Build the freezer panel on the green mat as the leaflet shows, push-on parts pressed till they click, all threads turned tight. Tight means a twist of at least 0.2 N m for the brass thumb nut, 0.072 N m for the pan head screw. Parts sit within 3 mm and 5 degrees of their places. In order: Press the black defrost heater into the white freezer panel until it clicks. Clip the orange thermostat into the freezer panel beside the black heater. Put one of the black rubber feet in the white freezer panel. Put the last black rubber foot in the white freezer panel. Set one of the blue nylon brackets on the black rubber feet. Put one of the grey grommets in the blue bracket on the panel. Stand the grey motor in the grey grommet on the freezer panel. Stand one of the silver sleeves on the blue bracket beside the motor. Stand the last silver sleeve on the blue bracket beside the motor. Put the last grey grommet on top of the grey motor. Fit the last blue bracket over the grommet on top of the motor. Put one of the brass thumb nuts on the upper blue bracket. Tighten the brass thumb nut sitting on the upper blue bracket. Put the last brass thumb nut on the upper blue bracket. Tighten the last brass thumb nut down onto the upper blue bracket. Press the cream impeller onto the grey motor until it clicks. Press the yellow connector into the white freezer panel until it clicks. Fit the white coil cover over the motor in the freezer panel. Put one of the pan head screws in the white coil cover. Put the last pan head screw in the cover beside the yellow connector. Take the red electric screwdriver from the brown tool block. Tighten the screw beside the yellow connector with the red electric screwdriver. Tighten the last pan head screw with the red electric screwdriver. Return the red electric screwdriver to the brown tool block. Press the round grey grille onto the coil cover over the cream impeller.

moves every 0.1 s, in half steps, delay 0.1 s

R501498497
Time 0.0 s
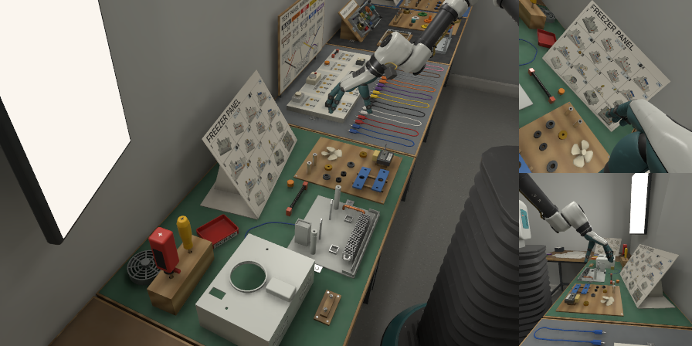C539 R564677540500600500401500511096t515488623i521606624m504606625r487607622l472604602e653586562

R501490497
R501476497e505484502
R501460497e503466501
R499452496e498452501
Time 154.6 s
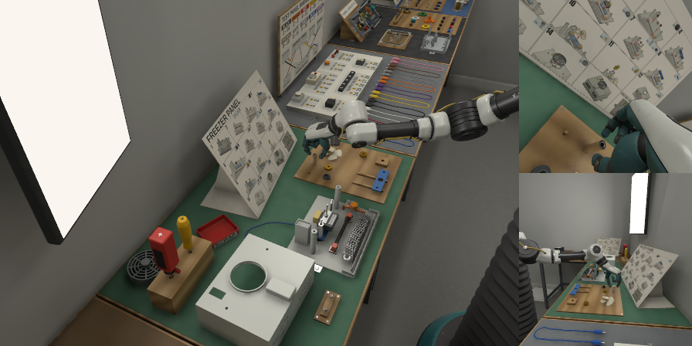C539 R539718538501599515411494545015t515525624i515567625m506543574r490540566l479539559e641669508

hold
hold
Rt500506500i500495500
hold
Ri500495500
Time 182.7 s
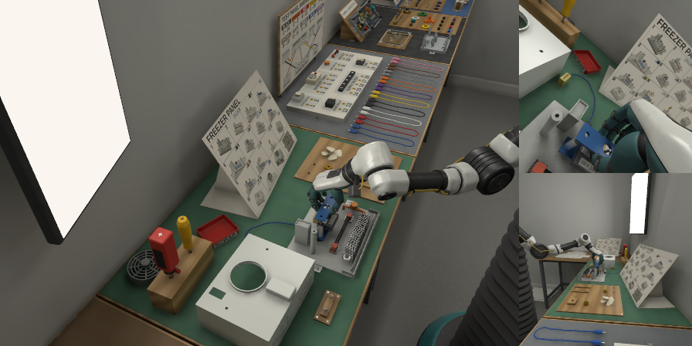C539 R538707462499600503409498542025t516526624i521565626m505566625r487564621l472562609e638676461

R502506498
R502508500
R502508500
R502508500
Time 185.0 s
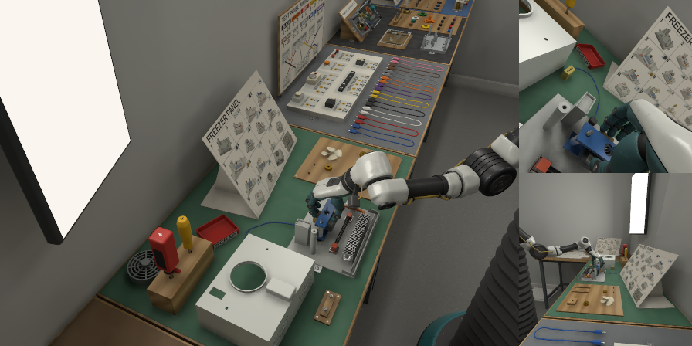C539 R538712462500600504409498542039t515520624i521574626m504574625r487574621l473576610e639676461

R502460498
R502472498
hold
hold
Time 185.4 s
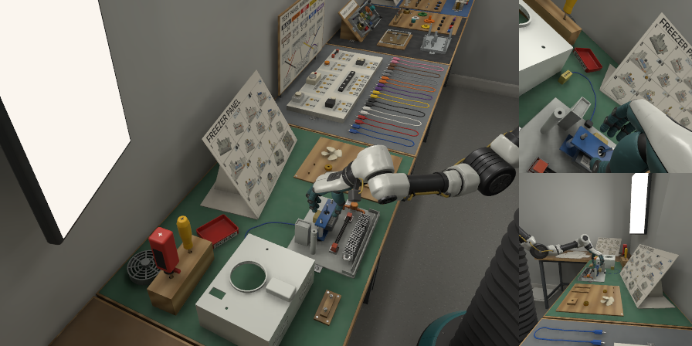C539 R538707462500600504409498542039t515520624i521574626m504574625r487574621l473577610e638676461

hold
hold
R504496500
R506494501
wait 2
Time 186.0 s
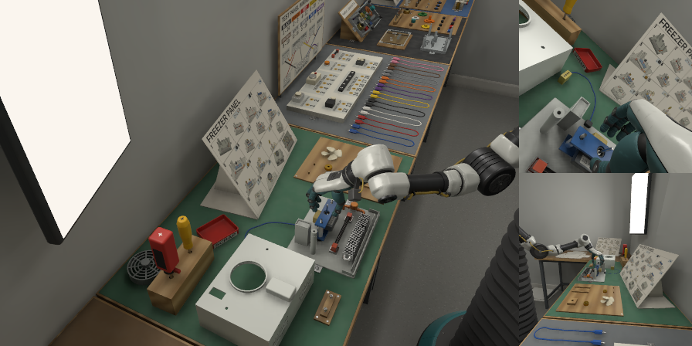C539 R538707462500600504409498542039t515520624i521574626m504574625r487574621l473577610e638676461

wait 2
Rt499497501i499504501m500496498r501499500
Rt499487502i498515502m500483487r501488495l501493499
Rt500476501i496525500m501471467r502469475l504477490
Rt500473498i495526497m502476458r502467455l506463469
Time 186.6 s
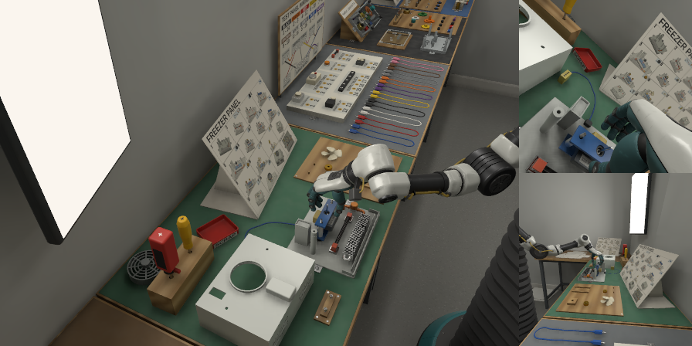C539 R538707462500600504409498542050t515507626i519589628m505556611r488560614l474567608e638676461

Rt500480497m502488464r502481457l504471455
Rt500490497m501498485r501495473l502487462
Rm500499494l500499481
Rm500500497r500500494l501500495
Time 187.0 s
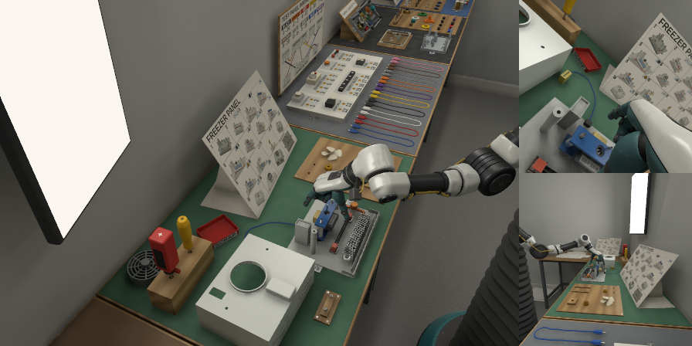C539 R538707462500600504409498542072t515488623i515605624m506544578r490540570l478539562e638676461

Rr500500498l501500498
Rm500500498r500500498
Rr500500498
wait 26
R505470516500488500500t500511502i500488502
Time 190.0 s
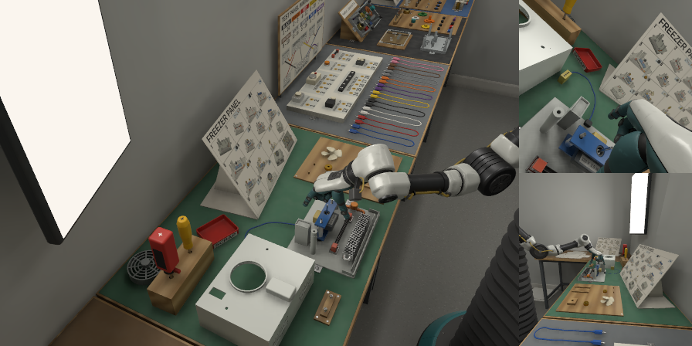C539 R538707462500600504409498542072t515488623i515605624m506544574r490540566l479539560e638676461

R509446539500474500500t500516502i500483502
R513438579500460500500i500484501
R521458608500452500500i500489500
R523482626498450500500i500489500
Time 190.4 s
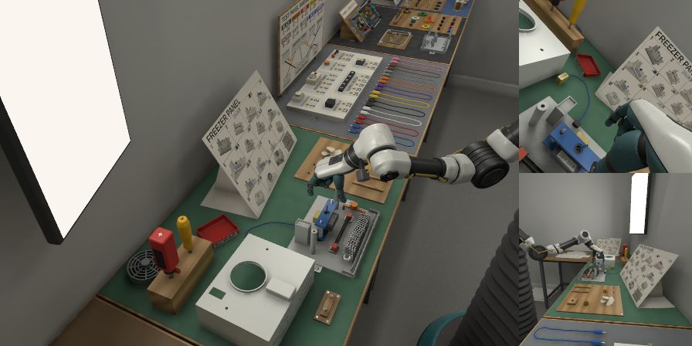C539 R540699475499600504402498521046t515505626i515587626m506544574r490540566l479539560e639677477

R525502631498450500500t500501498i500488500
R523524626498454500500t500507499i500489500
R523538624498460498500t500510500i500495500
R522546622496468498500t500511500i500496500
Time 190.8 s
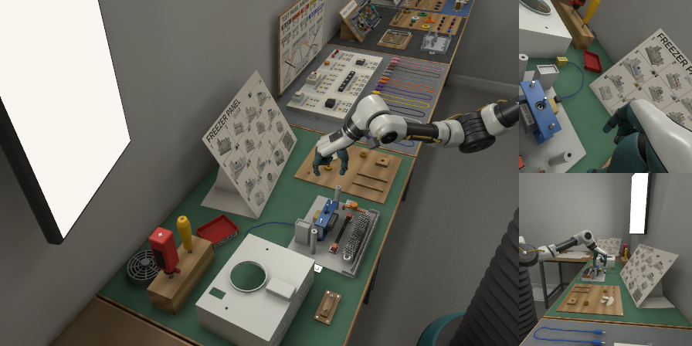C539 R544702499499600503401499490034t515510625i515574626m506544574r490540566l479539560e646672510

R522544622496480498500t500511500
R523536626496498500500t500502499i500494499
R523530624498516500500t501517497i502479495m500500498r500501498l500501498
R519534600498522500500t500504499i500495499m500500499r500501500l500501500
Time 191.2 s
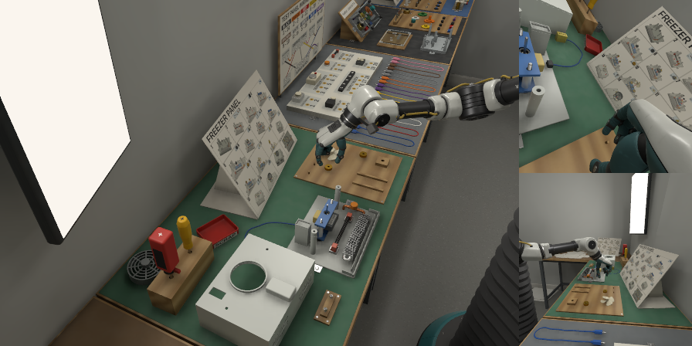C539 R548710523500600501401500485021t515520624i516566624m506544574r490540566l479539559e653662528

R514542567498520500500t501519496i502486496m500500498r500500498l500501498
R507532533t500496501i499512502m500500501r500500501l500500501
Ri499511502
hold
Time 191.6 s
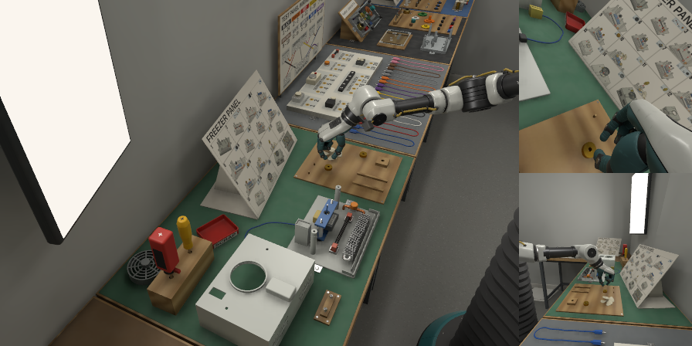C539 R550716532500600500400500494014t515526623i516567624m506544574r490540566l479539559e654661530

R500496496502500500500
hold
hold
hold
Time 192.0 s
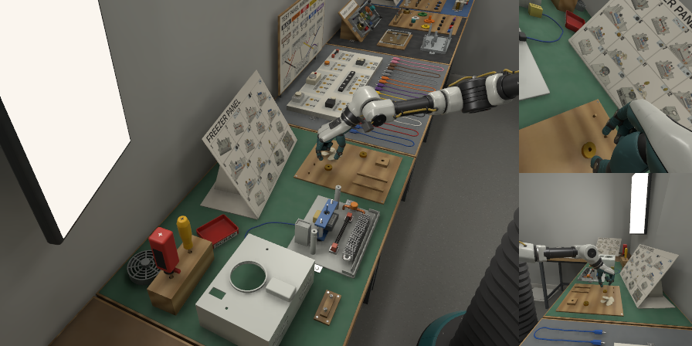C539 R549716532500600500400500494021t515522624i515572625m506544574r490540566l479539560e654661530

R504512496
R505528494
R505538494
R502536496
R502528498500500500500
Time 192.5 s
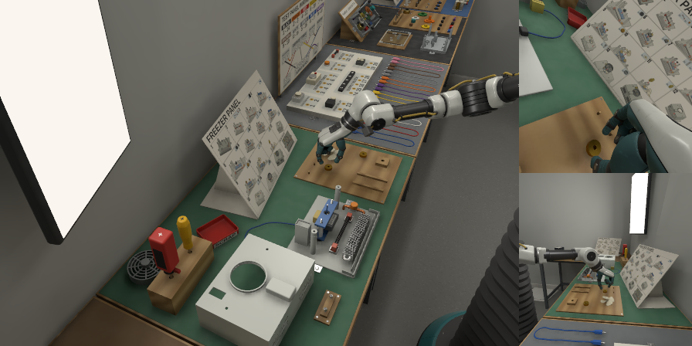C539 R550722532500600500400500494021t515522624i515572625m506544574r490540566l479539560e654664526

R502520498
R502508498
hold
hold
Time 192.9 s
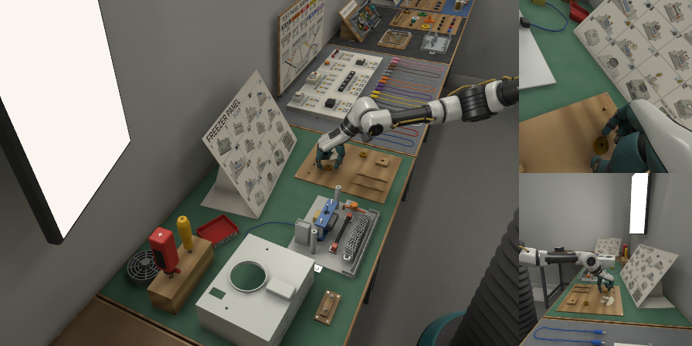C539 R550726532500600500400500494021t515522624i515572625m506544574r490540566l479539560e653666525

hold
Rt500504500i500496500
hold
Ri500495500
Rt500503500i500495500
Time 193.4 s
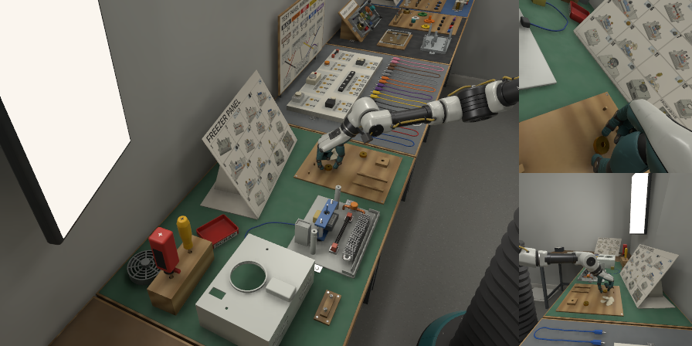C539 R550726532500600500400500494016t515526624i515569625m506544574r490540566l479539560e653666525

Rt500503500i500495500
Ri500495500
Rt500503500i500495500
Rt499500500i500498499
Rt500505499i501494498m500500499r500500499l500500499
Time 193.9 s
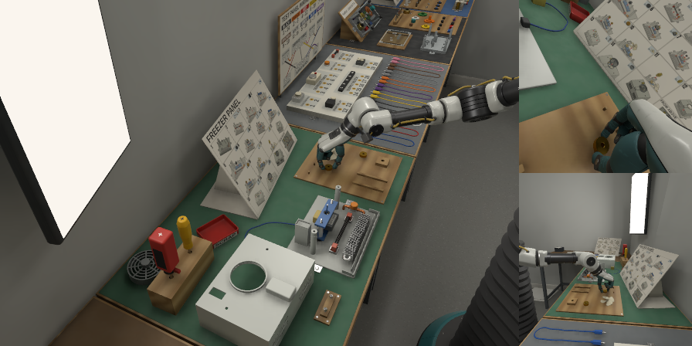C539 R550726532500600500400500494012t515528624i515565626m506544574r490540566l479539560e653666525

Rt500509498i501490497m500500497r500500497l500500497
Rt501511497i501489497l501500497
Rt501511497m500500497r500500497
Rt501510498i501492498m500500497r500500497l501501498
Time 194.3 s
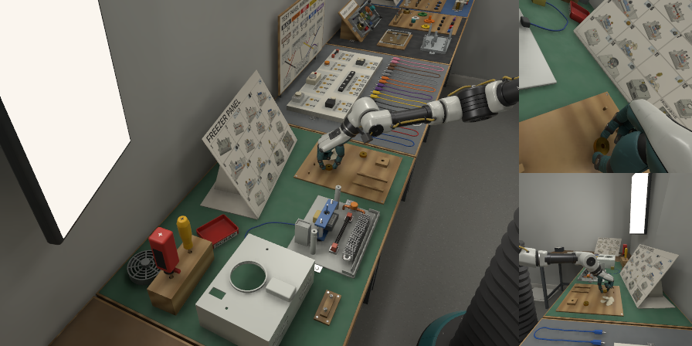C539 R550726532500600500400500494010t515528624i515563625m506544571r490540563l479539557e653666525

Rt501506499i501495499m500500497l500500498
Rt501504499i501496499m500500497r500500497l500500498
R500490496500502500500m500500497r500501498l500501498
R497464488500506500500t500505499
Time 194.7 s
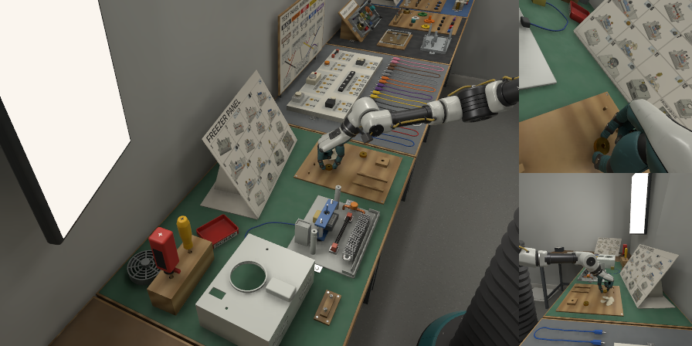C539 R550726532500600500400500494011t515528624i516564625m507544568r490540560l479540554e653666525

R492430475500512500500m500500499
R484404448500514500500
R476396424500512500500t500506499i500494499
R470400403500508500500t501507498i501493498m500500499r500501499
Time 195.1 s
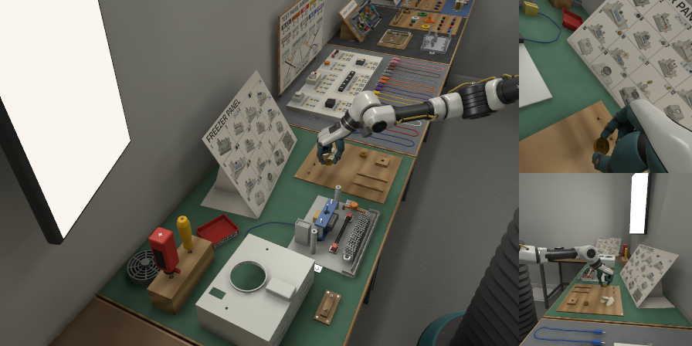C539 R548713526500600500400500501011t515528624i516564625m507544566r490541559l479541553e652665525

R469404393500506500500t501509498i501492498m500501498r500501498l500500499
R472418383500510500500i501491497l500500498
R477434376500518500500t501511497i501490497m500501498r499501498l500501498
R485460366500526500500i501489497r499501498
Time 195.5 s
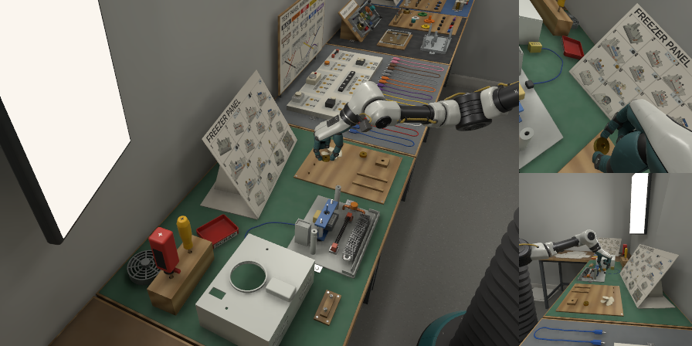C539 R542697506500600500400500508011t515528624i515563625m507545564r490542558l478541552e643671509

R492482361500532500500
R492498357500532500500m500500499
R486506356500530500500
R478514362502524500500
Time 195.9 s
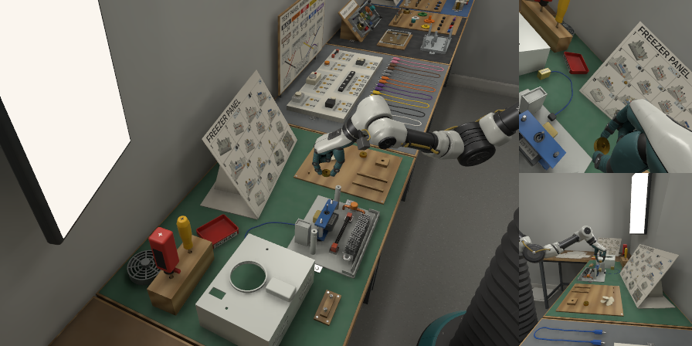C539 R540694479500600499404500527010t515529624i515563625m507545563r490543556l478542551e637676477

R471522371502520500500t501507498i501493498
R475538399500520500500t501504499i501496499m500500501
R486552435500520500500m500499502r500499502l501499501
R497542470500514500500t500505499i501494499l501499502
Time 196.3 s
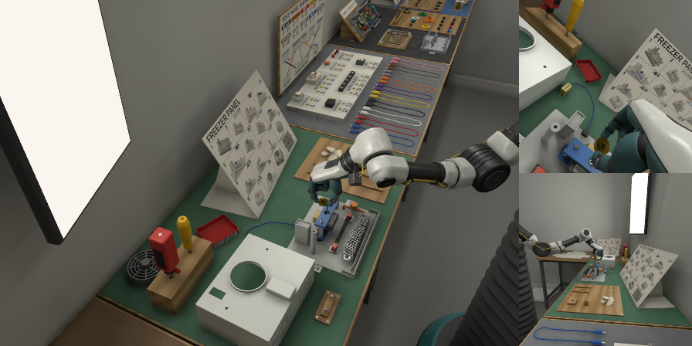C539 R535700457500600500409500541011t516528624i515564625m507545563r490543556l478542551e634672458

R501518490t500504499i501495499m500499502
Rm500500502r500500501
hold
Rr500500501
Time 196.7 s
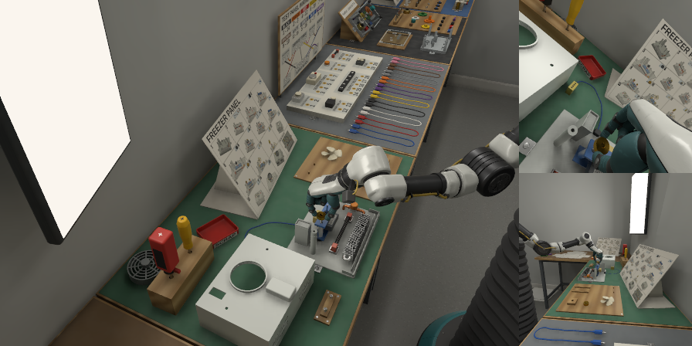C539 R534704455500600500411500545011t516528624i516564626m507544566r490542559l479541553e634672456

R502498498
R504502498
R504506500
R504508500
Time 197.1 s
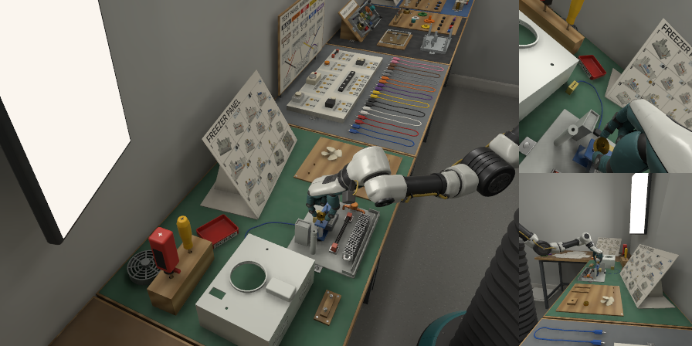C539 R534705455500600500411500545011t516528624i516564626m507544566r490542559l479541553e634672457

R504508500
R504508498
R502508498
R502508498
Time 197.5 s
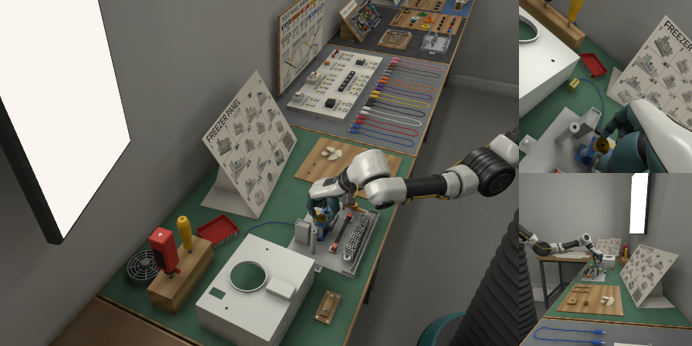C539 R534707455500600500411500545011t516528624i516564626m507544566r490542559l479541553e635672457

hold
R502500500
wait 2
Rt501506499i500495499l500500501
Rt500505499i500496499
Rt500502500i500499500l500499500
Rt500499500i500501500l500500499
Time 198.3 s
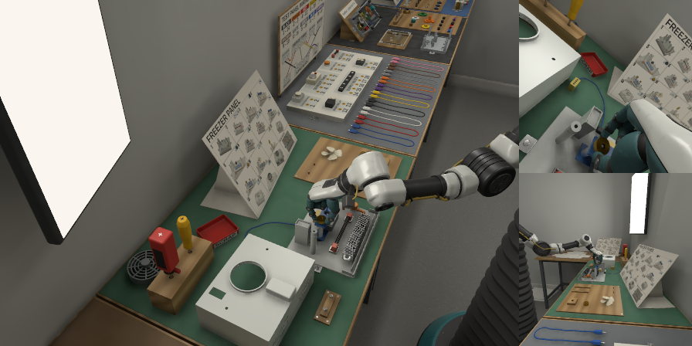C539 R534708455500600500411500545012t516527624i516564626m507544566r490542560l478541554e635672457

Rt500497500i500503500
Rt500495500i500505500
Rt500490500i500511500m500499503r500500502l500500502
R504496498t500494500i500508500m500498504l500500503
Rm500500506l501498505
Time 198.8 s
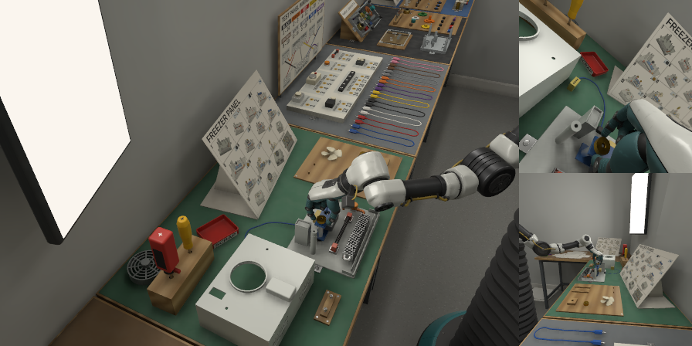C539 R534709455500600500411500545022t515520624i516572626m507544568r490542560l478541554e635672457

Rm499500505r500500502l501498503
Rr500500502l501499503
Ri499500500r500500502
Rr500500502
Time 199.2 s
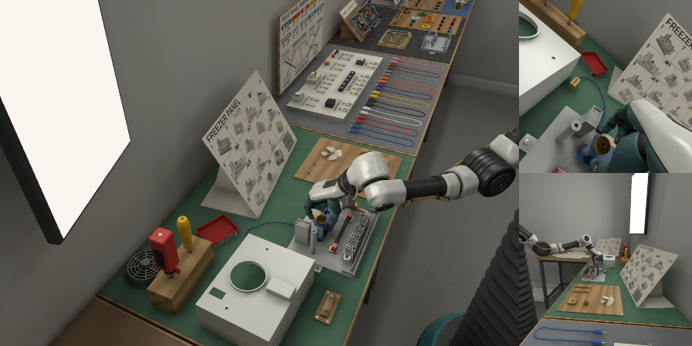C539 R534709455500600500411500545025t515519624i515574626m506543574r490542564l479539559e635673457

Rl500500501
R502496498r500499501
Rr500499501
hold
R512496499r500499501
R532496501
R546498500
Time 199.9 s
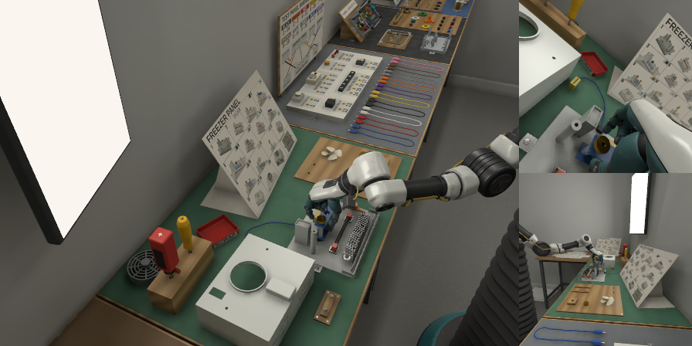C539 R536709455500600500411500545025t515519624i515575626m506543574r490540566l478539560e637674457

R543496496
R533498489
R526498482i501494499
R518498475500500500500i502491499
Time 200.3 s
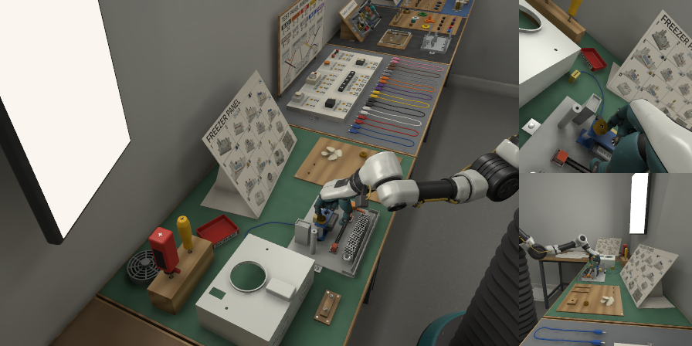C539 R543709455500600500411500545029t515519624i513582626m506543574r490540566l478539560e642678457

R511496469i503488499
R499496464i504486499
R489496461i504484499
R479496462i504483499
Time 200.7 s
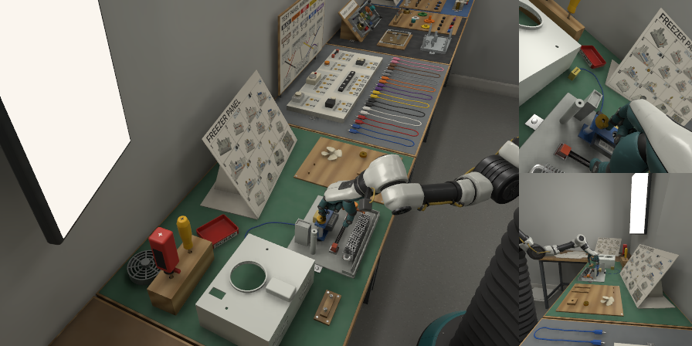C539 R544709454500600502412499548029t515519624i513583625m506543574r490540566l478539560e643677454

R471496463i505481498
R467496467i505480498
R468496473i505478497
R487498493i505472497
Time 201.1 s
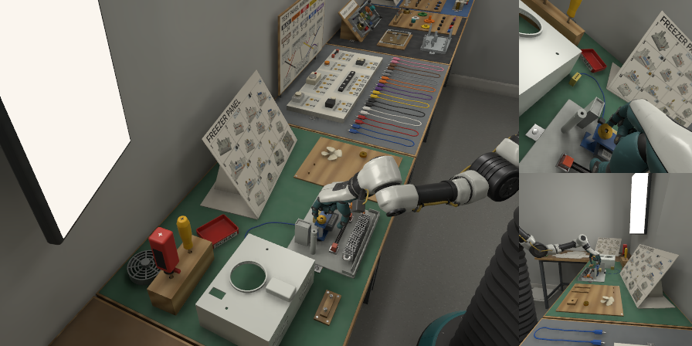C539 R538708450499600500411499546026t515519624i517576625m506543574r490540566l478539560e639674453

R500498520i501482496m500500501
R509494531i499504501
R515496529i498513503
R522502526i496518504
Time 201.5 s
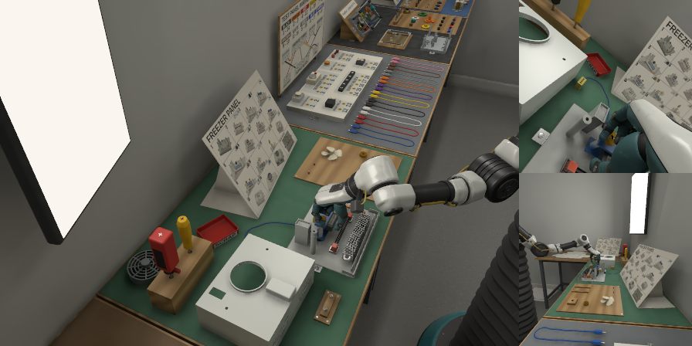C539 R538708450499600498410500544018t515519624i519560623m506543574r490540566l478539560e639675455

R526502526i495519503
R530504523i493519502
R528504519i492517501
R523504514i490514500
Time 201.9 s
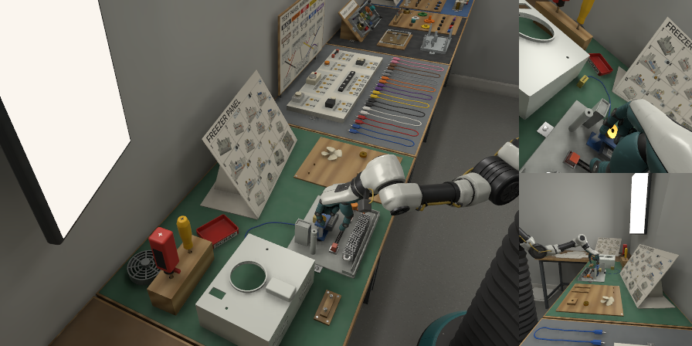C539 R542708449498600498409499542025t515519624i521575626m506543574r490540566l478539560e643678455

R513502509i489510499
R506502505i488507499
R494502501i489506499
R482500498i492511499
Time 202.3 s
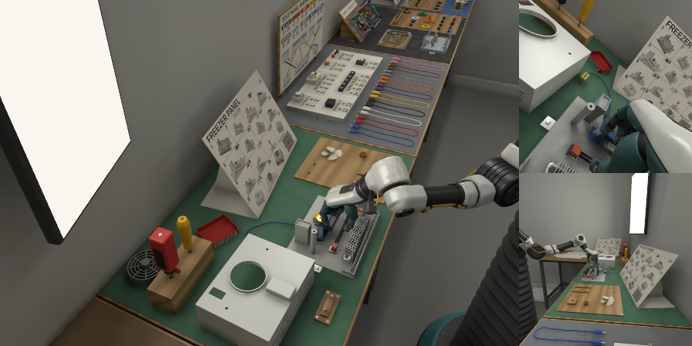C539 R544708449499600499410500544023t515519624i514571625m506543574r490540566l478539560e643677454

R472500500i494513500
R469500507m500501500
R470500518i494517500
R480500526i494519500
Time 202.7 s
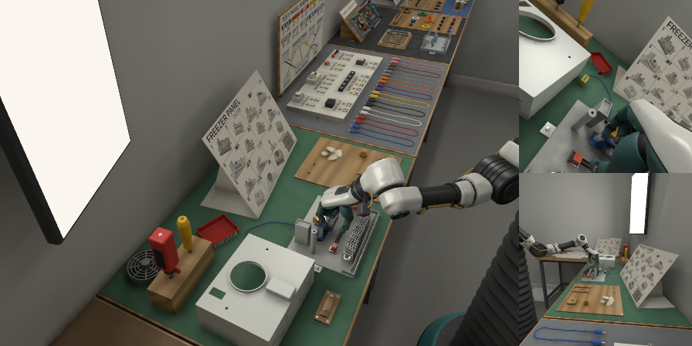C539 R539708448499600499410500544023t515519624i514569625m506543574r490540566l478539560e639674453

R491500535i494519500
R507498535
R516494521i501494500
R521494510i503488500
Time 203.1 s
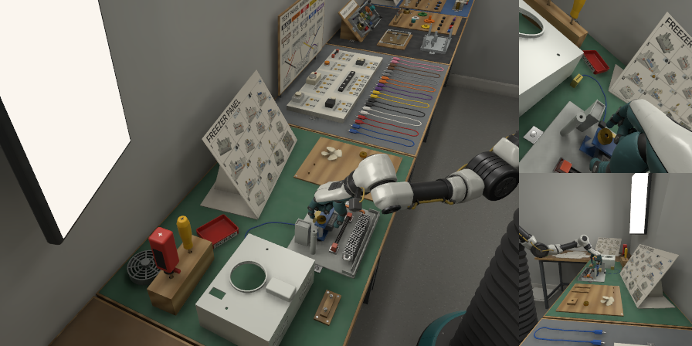C539 R539709455500600500411500545032t515519624i512587625m506544574r490540566l478539560e639675457

R524496500i503488500
R525498494i502493500
R523498486i501491500
R518498477i502489499
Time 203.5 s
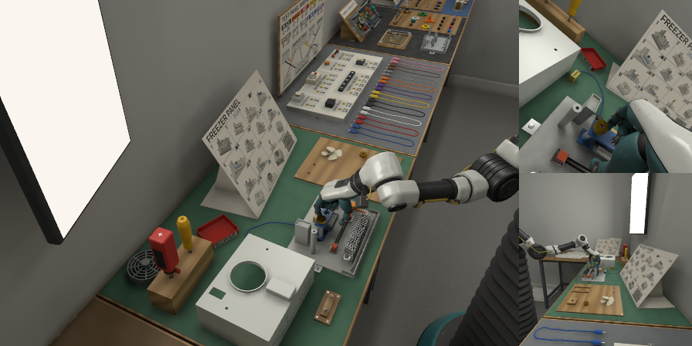C539 R542709455499600500411499545029t515519624i513582626m506544574r490540566l478539560e642678457

R511496469i502487499
R501496464i503486499
R489496461i504485499
R479496464
